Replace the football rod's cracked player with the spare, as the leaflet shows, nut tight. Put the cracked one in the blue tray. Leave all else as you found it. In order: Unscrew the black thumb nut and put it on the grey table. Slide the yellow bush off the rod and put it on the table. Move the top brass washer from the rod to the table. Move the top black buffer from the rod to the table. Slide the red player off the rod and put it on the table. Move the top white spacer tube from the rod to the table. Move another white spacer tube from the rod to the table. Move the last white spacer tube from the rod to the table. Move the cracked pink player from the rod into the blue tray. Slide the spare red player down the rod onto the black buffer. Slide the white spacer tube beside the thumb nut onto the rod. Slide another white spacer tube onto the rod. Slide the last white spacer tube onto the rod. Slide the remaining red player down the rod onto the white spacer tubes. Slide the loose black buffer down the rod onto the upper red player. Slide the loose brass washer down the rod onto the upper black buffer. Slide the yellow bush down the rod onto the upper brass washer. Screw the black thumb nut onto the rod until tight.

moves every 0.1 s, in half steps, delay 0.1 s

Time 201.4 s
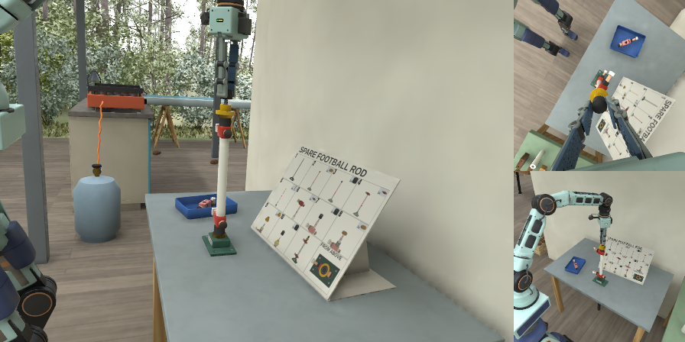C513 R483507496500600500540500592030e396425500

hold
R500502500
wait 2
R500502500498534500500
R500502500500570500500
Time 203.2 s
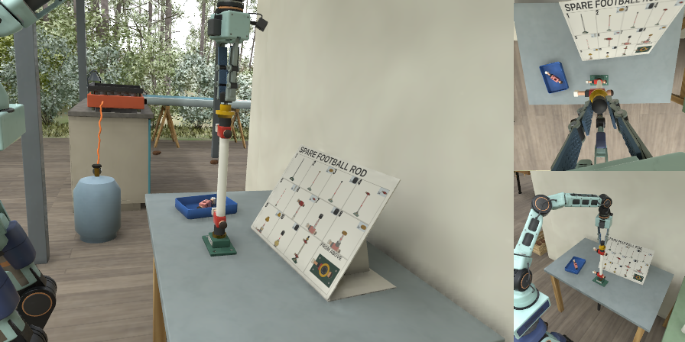C513 R483509496500600500547500412030e397432514

R500502502500606500500e506522522
R500502502500606500500
R500502502502606500500e506522522
R500502502502606500500
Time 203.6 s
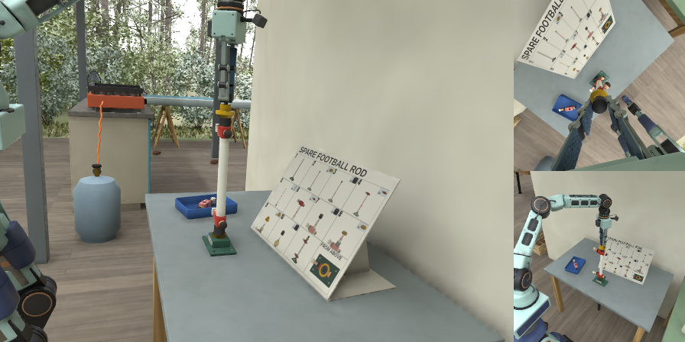C513 R483509496500600500470500405030e398436518

R500502502500606500500
R500502502500606500500e505522518
R500502502502606500500
R500502502500604500500e505522518
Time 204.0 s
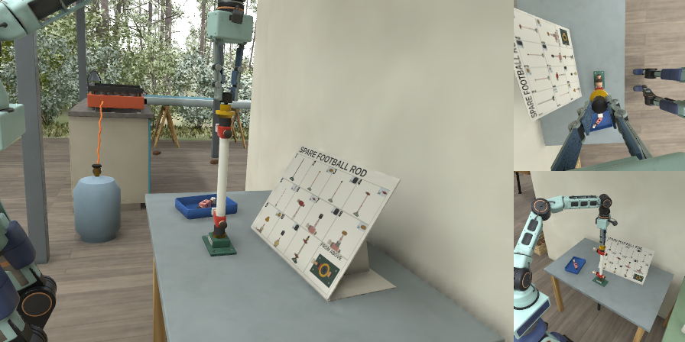C513 R483509496500600500410500456030e399441522

R500502502500606498500
R500502502500606498500
R502502502500604500500e507524512
R502502502500606500500
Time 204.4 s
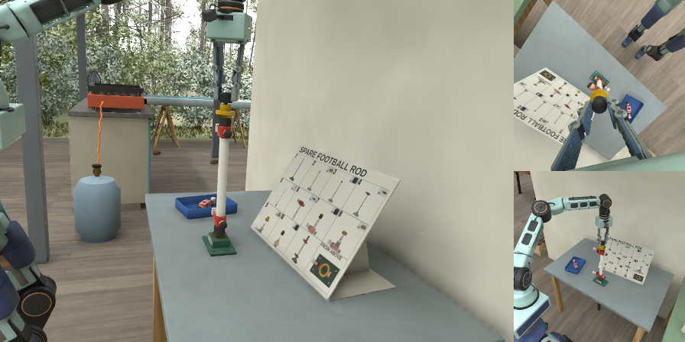C513 R483509496500600500406500534030e401445525

R502500502500606498500e505524514
R502500502500604498500
R502500502500604500500
R502500500500600500500e507520508
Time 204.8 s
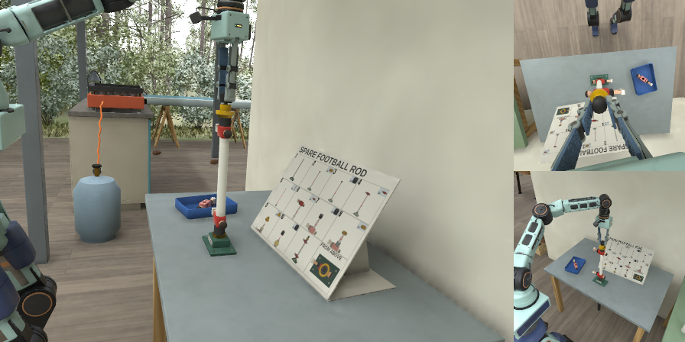C513 R483509496500600500460500592030e402450528

R502500500500582498500
R502500500500558500519
R502500500500530500500
hold
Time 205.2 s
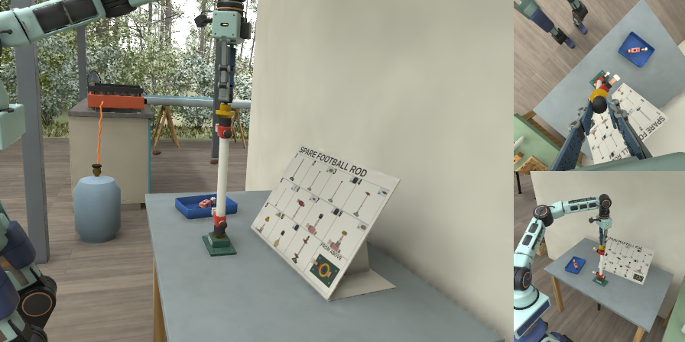C513 R483509496500600500520500598030e403453529

hold
R498500500500500500500
hold
R500500500
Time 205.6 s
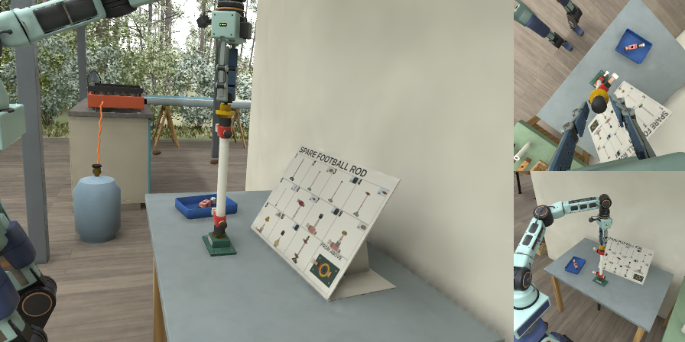C513 R483509496500600500524500597050e403453529

hold
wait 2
R500500500500466500500
R500500500500428500500e496492498
R500500500500408500500
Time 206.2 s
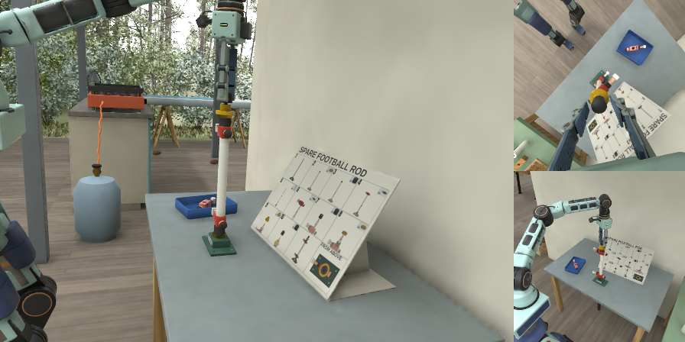C513 R483509496500600500514500599050e403453529

R500502500500396500500
R500500500500394500500e493482492
R500498500500394500500
R500500500500394498500
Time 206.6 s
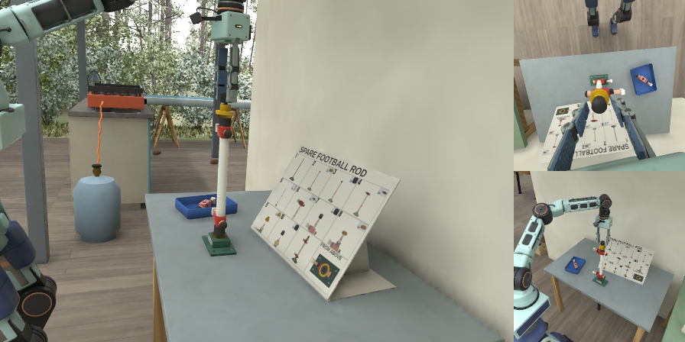C513 R483509496500600500442500581049e402449527

R500500498500392498500e491480493
R500498500500390500500
R500500502498394500500
R500500500500392500500e493480486
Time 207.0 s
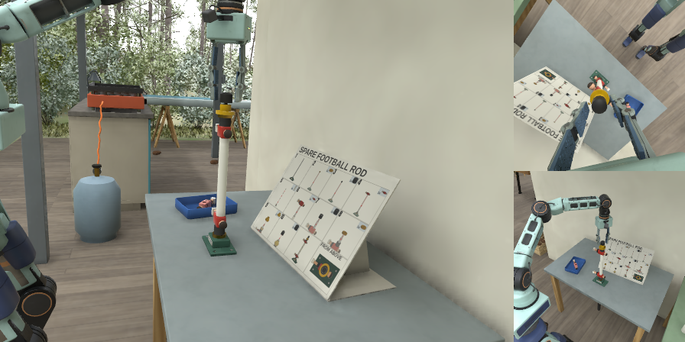C513 R483509496500600500401500513049e400444525

R498500500500394500500
R502500500500394500500
R500498500500392500500e497482484
R500498500500392500500
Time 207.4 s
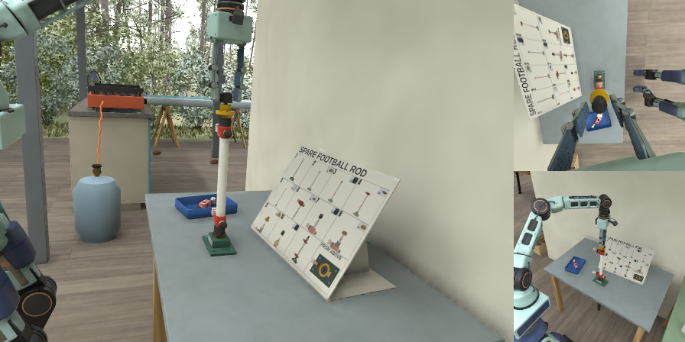C513 R483509496500600500422500437050e399439521

R500500500500394500500
R500500498500394500500
R500500500500392500500e495482482
R500500500500392500500
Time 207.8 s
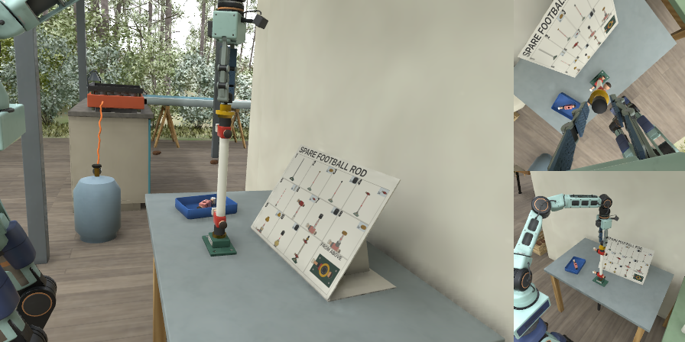C513 R483509496500600500493500400050e398435517

R500500500500394500500
R500498500500392500500e495486482
R500498500500390500500
R500500502500394500500
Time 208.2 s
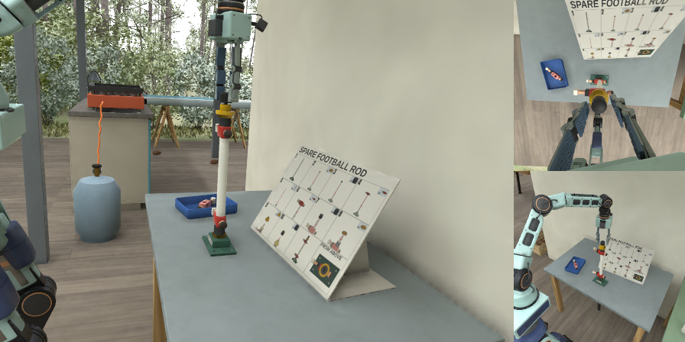C513 R483509496500600500569500428050e397431512

R500500500500394498500
R500500500500394498500e495488482
R498500500500396500469
R500500500500416500500
